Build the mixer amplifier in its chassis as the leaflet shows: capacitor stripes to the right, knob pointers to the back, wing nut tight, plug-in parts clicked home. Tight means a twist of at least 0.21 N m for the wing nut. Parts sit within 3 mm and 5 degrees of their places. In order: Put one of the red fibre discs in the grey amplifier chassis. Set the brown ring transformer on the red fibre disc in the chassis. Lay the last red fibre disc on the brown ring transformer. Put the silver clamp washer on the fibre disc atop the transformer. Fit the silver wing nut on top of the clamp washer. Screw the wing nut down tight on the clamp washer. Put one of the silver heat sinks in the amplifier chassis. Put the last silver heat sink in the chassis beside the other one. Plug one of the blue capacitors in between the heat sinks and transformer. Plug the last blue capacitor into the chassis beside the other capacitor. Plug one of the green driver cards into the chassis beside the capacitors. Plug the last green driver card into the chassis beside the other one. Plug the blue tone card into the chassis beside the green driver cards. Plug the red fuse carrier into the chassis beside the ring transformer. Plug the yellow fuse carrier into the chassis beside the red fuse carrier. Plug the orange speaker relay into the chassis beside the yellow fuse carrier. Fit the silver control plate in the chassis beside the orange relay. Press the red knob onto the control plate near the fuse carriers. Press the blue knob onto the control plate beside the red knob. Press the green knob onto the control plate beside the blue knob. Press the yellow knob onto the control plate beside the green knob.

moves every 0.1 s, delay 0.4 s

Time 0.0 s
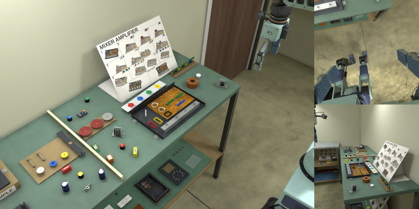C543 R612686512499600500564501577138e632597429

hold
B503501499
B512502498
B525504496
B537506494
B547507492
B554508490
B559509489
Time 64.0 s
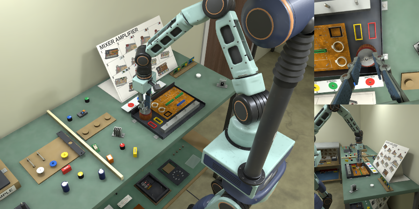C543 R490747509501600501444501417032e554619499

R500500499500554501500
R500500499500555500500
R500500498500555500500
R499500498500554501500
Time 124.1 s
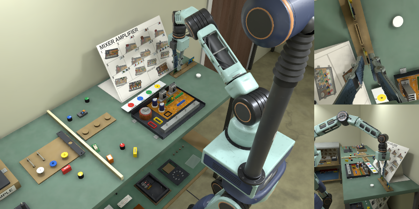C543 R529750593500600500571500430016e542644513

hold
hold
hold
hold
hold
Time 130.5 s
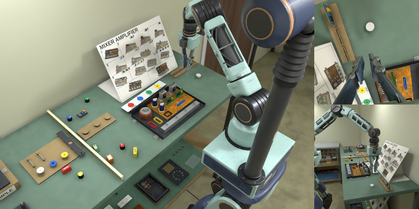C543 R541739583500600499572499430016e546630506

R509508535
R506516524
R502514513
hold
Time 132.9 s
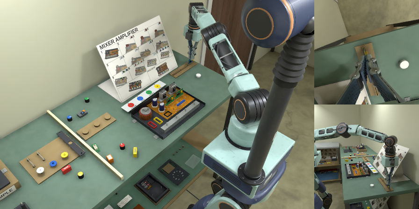C543 R550750616500600500572500430001e560666529

R500475500
R501465499
R501466499
R500471500
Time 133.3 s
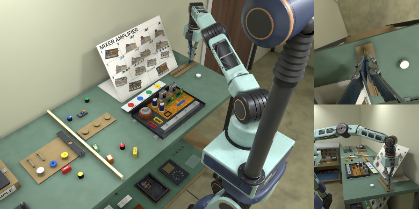C543 R550750616500600500572500430000e560666529

R500479500
R500490500
R500497500
hold
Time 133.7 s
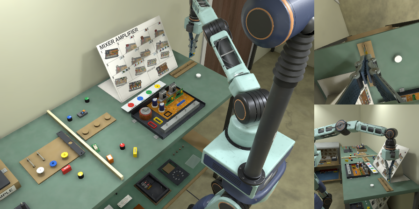C543 R551737616500600500572500431000e561661528

hold
B499501500
B499505500
B500510500
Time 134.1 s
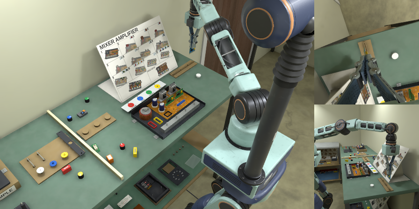C543 R551731616500600500572500431000e563661529

B500515500
B500520500
B500524500
B500528500
B500531500
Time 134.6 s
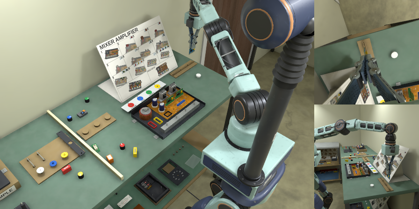C543 R549731614500600500572500430000e561661527

B500533500
B500534500
B500536500
B500537500
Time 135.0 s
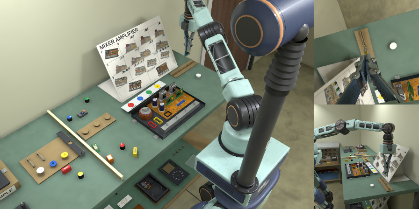C543 R542731607500600500572500431000e554661520

B500535500
B500534500
B500532500
B500529501
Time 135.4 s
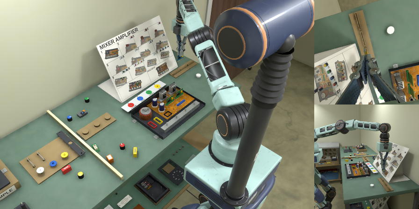C543 R531731596500600500572500430000e543661509

B500525501
B500521500
B500516499
B500512500
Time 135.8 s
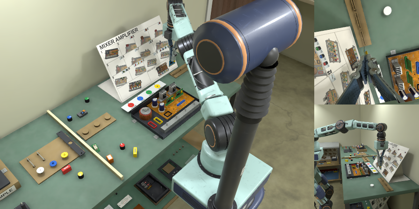C543 R521731585500600500572500431000e533661498

B500507500
hold
hold
R505500490
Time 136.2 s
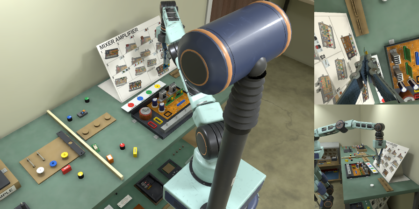C543 R514731578500600500572500431000e526661491

R509500479
R511498472
R515499465
R518500458
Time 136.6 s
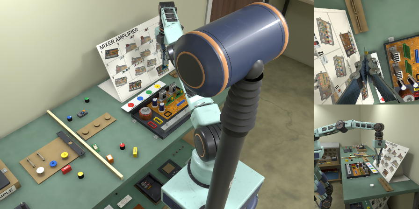C543 R513731577500600500572500431000e525661490

R519500454
R519500454
R519500455
R519503456
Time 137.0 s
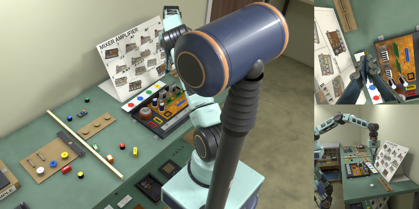C543 R518731565499600501572501431000e520640479

R518513459
R514522467
R508527482
R503526494
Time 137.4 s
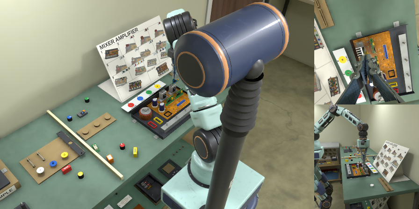C543 R526731545499600501572501430000e520622466

R500516499
hold
R500499500
hold
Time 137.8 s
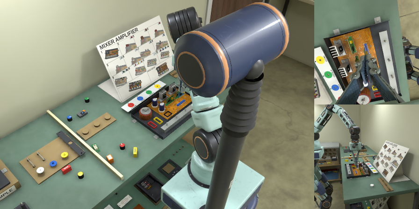C543 R532739531500600501572501430000e522617461

hold
hold
R499500500
R498500501
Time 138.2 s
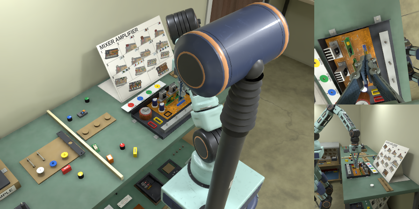C543 R532743531500600500572500430000e521619463

hold
R500500500
hold
hold
R500502500
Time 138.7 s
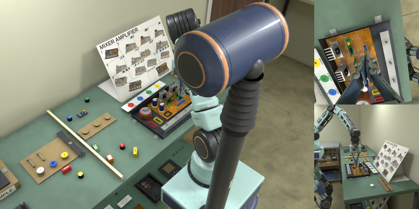C543 R532743531500600500572500430000e521619463

R499507500499500501500
R499509500
R500509500
R501508500
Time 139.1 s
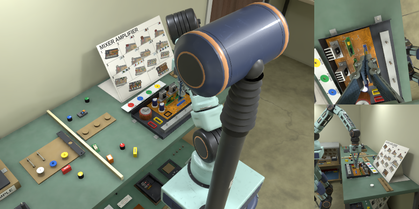C543 R532744531500600500572500430000e521619463

R501508500
R501511500
R501514500
R501515500
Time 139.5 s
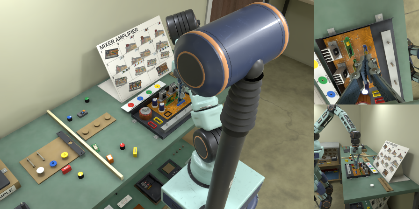C543 R531747531499600500572500430000e521621465

hold
hold
R501507500
R501500499
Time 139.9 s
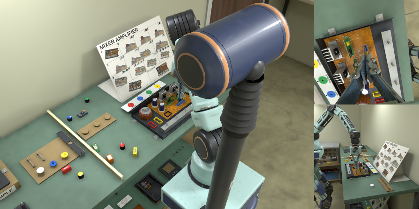C543 R531747531499600500572501430000e521621465

R501495500
R501492500
R501494500
hold
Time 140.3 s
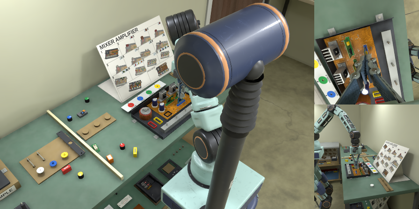C543 R531747531499600500572500430000e521621464

hold
R500502500501500500500
R500504500
R500506500
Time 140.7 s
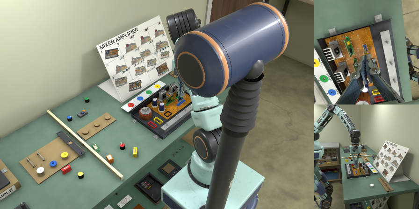C543 R531744531499600499572500430000e522620464

R500507500
R500508500
R500508501501500500500
R500509500
R500510500
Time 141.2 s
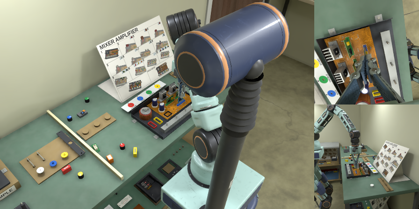C543 R532746531499600500572501430000e522620464

R500510500
hold
hold
R500503500
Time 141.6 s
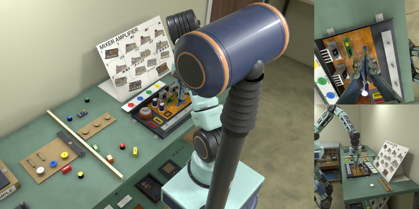C543 R531748531499600501572501430000e522621465

R500499500
hold
hold
R500499501500500500510
R500499501500500500507
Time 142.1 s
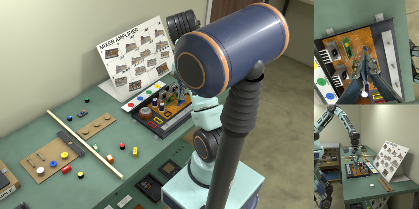C543 R531749531499600501572501430000e522621465

R500499500
hold
hold
hold
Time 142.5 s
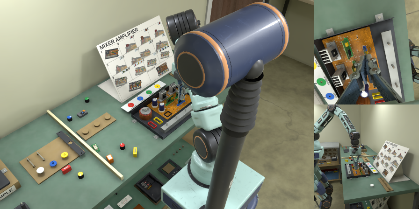C543 R532748531499600500572501430005e522621465

R496485497500499500500
R490472492500498500537
R478477481500493499500
R466491471500488499500
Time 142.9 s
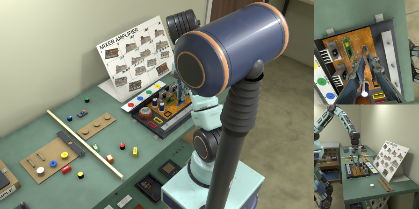C543 R532748531499600500572501430013e522621465

R460498467499485500500
R460500466499485500500
R460501467500486500500
R459500467500485500500
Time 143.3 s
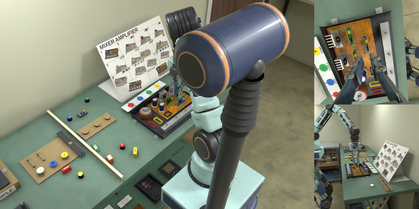C543 R524740525499600501577501436024e521615458

R460500467499485500500
R459500466499485500500
R459500467499486500500
R460500467499486500500
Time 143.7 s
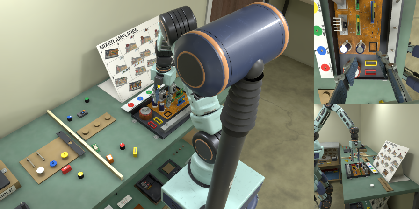C543 R506740511500600501589501455050e516610448

R461500467500486500500
R459500466500485501500
R460500467499485500500
R460500467499485500500
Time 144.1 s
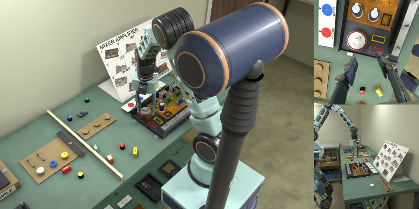C543 R487739494500600500598500479050e511607438

R459500466500485500500
R460500466500486501500
R460500466499485501500e485505486
R460500468499485500500e484506487
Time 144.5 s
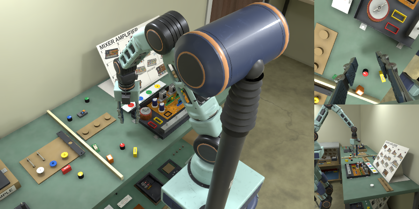C543 R471739481500600500600500499050e508607432

R459501466500485500500
R459501466500486500500
R460500467500486501500
R461500468500485501500
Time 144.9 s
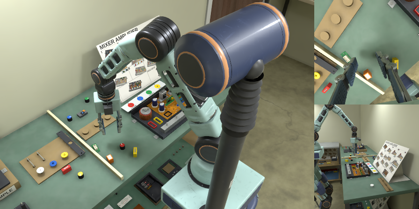C543 R453739466500600500598500521050e502608426

R461500467500485500500
R460501467500486500500
R461505468499486501500
R464511470499487501500
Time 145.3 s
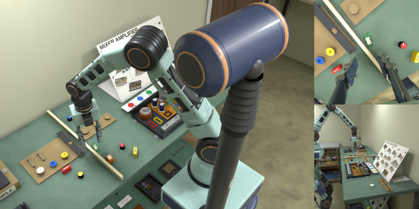C543 R433740450500600500589500545050e493613420

R475521479500492500500
R488526490
R496518497
hold
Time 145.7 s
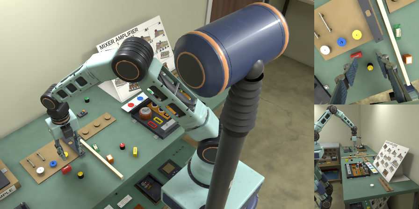C543 R418741437500600500579500562050e486618417

hold
hold
hold
R501508500
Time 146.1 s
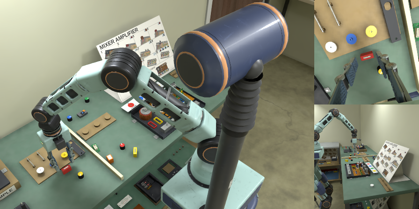C543 R413749433501600500576499565050e479625416

R501515500500499501500
R501517499
R501514499
R500508500
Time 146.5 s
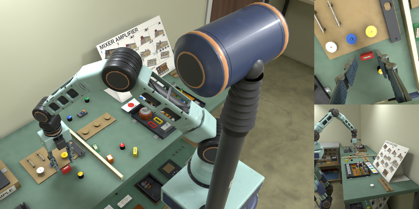C543 R413750433500600500576500565050e479625416

R500503500
hold
R500500500500500500460
R500500500500500500460
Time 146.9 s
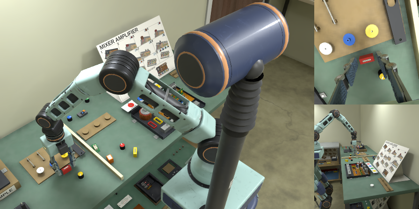C543 R413756433500600500576500565050e477627417

R500500500500500500460
R500499500500500500464
hold
R500500500
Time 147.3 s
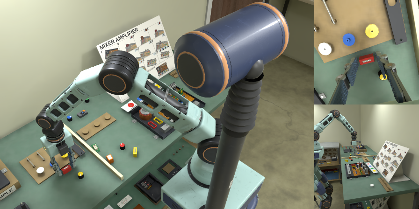C543 R413756433500600500576500565042e477628417

hold
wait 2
R500482500
R502466502
R514464510500505500500
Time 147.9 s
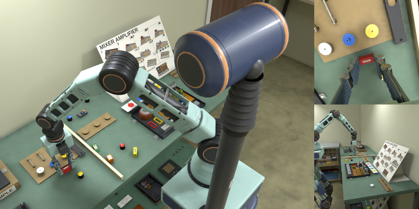C543 R413756433500600500576500565035e477628417

R526473519500512499500
R534485526499517499500
R540495531499521499500
R543500532500522500500
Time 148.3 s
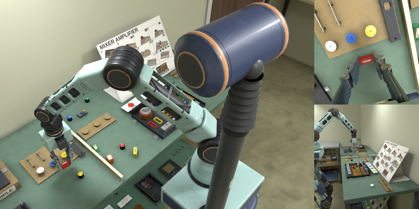C543 R414747434499600500576500565035e480624416

R543500532500522500500
R542500531500522499500
R543500532500523499500
R542500532500522499500
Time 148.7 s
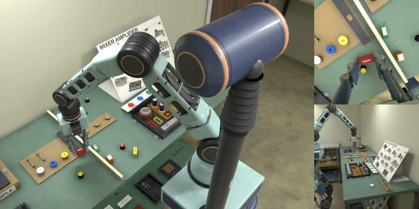C543 R430741446500600499591501541035e490615419

R543500532500522499500
R542500532501522499500
R541500531501522500500
R542500532500522500500
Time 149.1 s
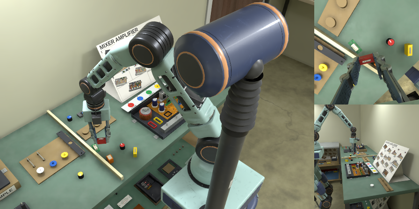C543 R449741460499600500600501508035e498609422

R543500532500522499500
R542500531500522499500
R543500531500523500500
R542503531500522500500
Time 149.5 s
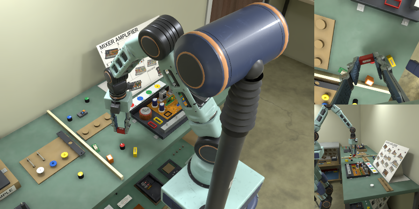C543 R468741474499600500596501474035e505607426

R539508530500520499500
R527518521501513499500
R514524510
R505517503501501500500
